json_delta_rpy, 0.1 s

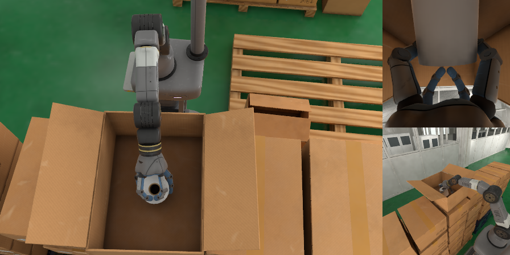R 605 89 1343, 76 12 -64, 34 76 55, 54, tips 0 -57 123, 59 0 123, 0 11 116, -12 0 116. Camera 844 215 2361, -41 -4 -91, -10 99 0

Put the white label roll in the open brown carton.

{"arm": {"position": {"x": -0.2, "y": -0.2, "z": -0.7}, "grip": 0.32, "thumb": {"thumb_x": -1.0, "thumb_y": -7.0, "thumb_z": -0.5}, "index": {"index_x": 15.0, "index_y": -5.5, "index_z": 1.5}}}
